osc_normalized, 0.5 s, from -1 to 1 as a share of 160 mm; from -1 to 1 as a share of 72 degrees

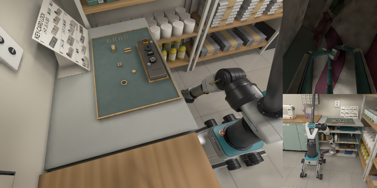R 601 -255 76, 88 28 -39, -37 -12 -92, 24, tips 0 3 197, 21 10 198, -25 13 199. Base. Camera 673 123 1466, -7 -53 -84, -97 24 -7

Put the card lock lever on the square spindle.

[0.002, -0.002, 0.025, 0.000, 0.000, 0.000, 0.96, 0.000, 0.000, -0.001, 0.001, 0.000, 0.001, 0.007, -0.005, -0.001, 0.000, 0.000, 0.000]
